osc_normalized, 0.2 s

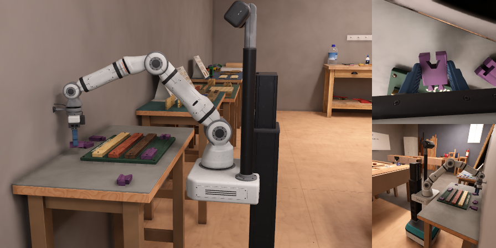R 662 163 60, 0 0 -100, 42 -91 0, 43. Base. Camera -129 1768 505, 18 -96 -21, -98 -18 0

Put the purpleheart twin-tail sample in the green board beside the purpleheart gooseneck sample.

[-0.277, -0.057, 0.071, 0.002, -0.004, 0.250, 0.38, 0.000, 0.000, 0.000]
